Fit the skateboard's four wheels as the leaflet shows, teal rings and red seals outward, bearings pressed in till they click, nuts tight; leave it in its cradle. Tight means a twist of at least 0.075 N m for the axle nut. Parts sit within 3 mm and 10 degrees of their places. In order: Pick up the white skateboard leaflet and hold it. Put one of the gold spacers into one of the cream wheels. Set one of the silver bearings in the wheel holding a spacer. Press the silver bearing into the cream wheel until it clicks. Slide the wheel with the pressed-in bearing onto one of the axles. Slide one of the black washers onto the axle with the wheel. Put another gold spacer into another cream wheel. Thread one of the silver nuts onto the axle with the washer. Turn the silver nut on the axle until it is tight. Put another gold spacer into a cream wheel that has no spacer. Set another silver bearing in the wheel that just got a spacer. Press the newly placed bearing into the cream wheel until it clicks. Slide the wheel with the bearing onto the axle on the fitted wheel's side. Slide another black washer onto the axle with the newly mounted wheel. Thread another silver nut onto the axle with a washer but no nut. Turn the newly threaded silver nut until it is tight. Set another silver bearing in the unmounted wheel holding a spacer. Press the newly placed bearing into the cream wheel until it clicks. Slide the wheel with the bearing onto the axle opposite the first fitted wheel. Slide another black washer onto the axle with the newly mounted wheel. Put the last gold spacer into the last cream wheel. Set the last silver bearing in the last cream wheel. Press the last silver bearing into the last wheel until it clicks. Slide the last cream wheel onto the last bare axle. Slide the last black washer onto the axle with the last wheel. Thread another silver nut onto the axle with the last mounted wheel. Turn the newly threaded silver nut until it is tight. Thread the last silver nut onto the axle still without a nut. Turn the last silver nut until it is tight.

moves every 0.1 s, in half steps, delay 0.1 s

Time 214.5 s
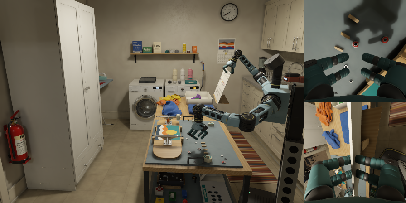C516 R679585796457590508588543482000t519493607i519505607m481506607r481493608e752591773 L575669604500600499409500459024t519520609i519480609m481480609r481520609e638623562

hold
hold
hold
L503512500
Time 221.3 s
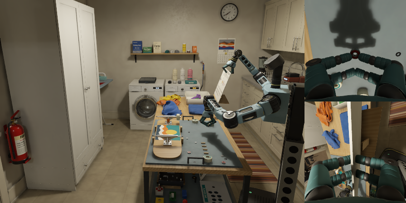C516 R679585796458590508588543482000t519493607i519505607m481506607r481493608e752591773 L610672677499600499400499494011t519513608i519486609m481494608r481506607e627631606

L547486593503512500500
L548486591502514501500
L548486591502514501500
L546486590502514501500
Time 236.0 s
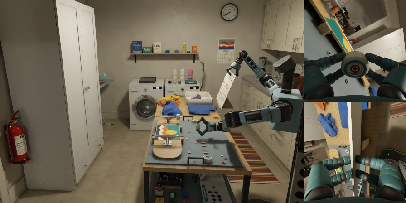C516 R674585748457590508588543483000t519493607i519505607m481506607r481493608e747591725 L579661640401500511505411545035t519526611i519474611m481475611r481525611e621624568

B473565500
B474562500
B476557500
B479551500
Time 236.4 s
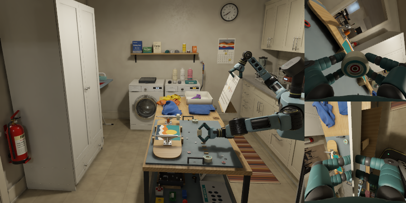C516 R671585720457590509588543483000t519493607i519506607m481506607r481493608e744591697 L576661612401500511505411545035t519526611i519474611m481475611r481525611e619624541

B482544500
B486535500
B489526500
B493516500
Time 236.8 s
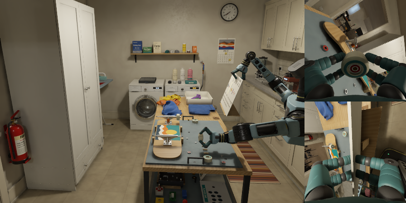C516 R669585703458590509588543483000t519493607i519506607m481506607r481493608e743591681 L574662595401500511505411545035t519526611i519474611m481475611r481525611e617624524

hold
hold
hold
hold
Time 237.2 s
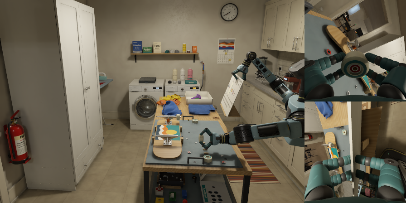C516 R669585702458590508588543482000t519493607i519505607m481506607r481493608e742591679 L574662594401500511505411545035t519526611i519474611m481475611r481525611e617624522

hold
hold
hold
hold
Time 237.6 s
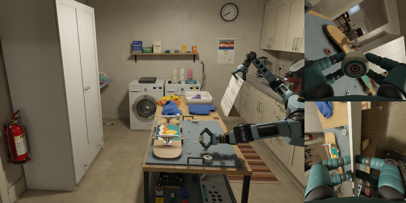C516 R669585702457590508588543483000t519493607i519505607m481506607r481493608e743591679 L574661594401500511505411545035t519526611i519474611m481475611r481525611e617624522

L498498499
L489498502492500501500
L474496506480500503500
L459496512468500504500
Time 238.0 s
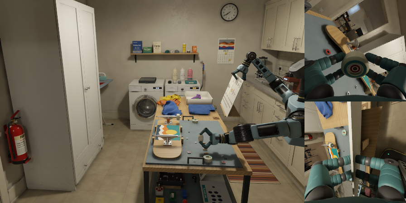C516 R669585702457590508588543482000t519493607i519505607m481506607r481493608e743591679 L572661595401500511505413549035t519526611i519474611m481475611r481525611e617623523

L448496517460500504500
L449496515463502503500
L459496512469502502500
L475496507
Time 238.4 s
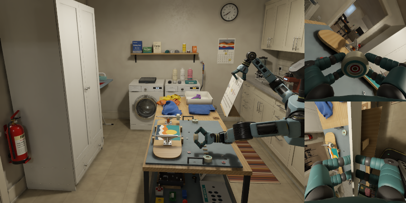C516 R669585702458590508588543482000t519493607i519505607m481506607r481493608e743591679 L564661598401500511507425566035t519526611i519474611m481475611r481525611e617621526

L489496502
hold
hold
hold
L487498498
